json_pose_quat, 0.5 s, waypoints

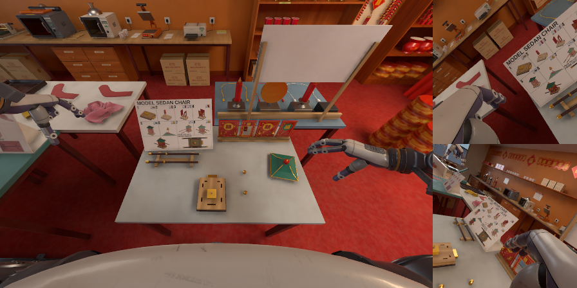R 370 -351 1118, 10 47 -88, 64 64 42, 96, tips 15 -12 123, 21 106 124, 4 106 125, -13 107 122, -28 104 102. L 446 460 1213, 0 0 -100, -100 0 0, 96, tips 15 12 123, 24 -105 124, 6 -106 125, -10 -40 66, -21 -39 60. Base. Head 0 51. Camera 126 0 1526, 63 0 -78, 0 -100 0
{"right": {"position": [0.370, -0.351, 1.118], "rotation": [0.038, -0.343, -0.906, -0.247], "gripper": 0.096, "thumb": [0.015, -0.012, 0.123], "index": [0.021, 0.106, 0.124], "middle": [0.004, 0.106, 0.125], "ring": [-0.013, 0.107, 0.122], "little": [-0.028, 0.104, 0.102]}, "left": {"position": [0.446, 0.460, 1.213], "rotation": [0.000, -0.707, 0.707, 0.000], "gripper": 0.096, "thumb": [0.015, 0.012, 0.123], "index": [0.024, -0.105, 0.124], "middle": [0.006, -0.106, 0.125], "ring": [-0.010, -0.040, 0.066], "little": [-0.021, -0.039, 0.060]}, "base": [0.000, 0.000, 0.000], "head": [0.001, 0.895]}

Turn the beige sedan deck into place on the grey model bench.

{"left": {"position": [0.474, 0.436, 1.213], "gripper": 0.073, "thumb": [0.015, -0.003, 0.124], "index": [0.024, -0.089, 0.125], "middle": [0.006, -0.091, 0.125]}}
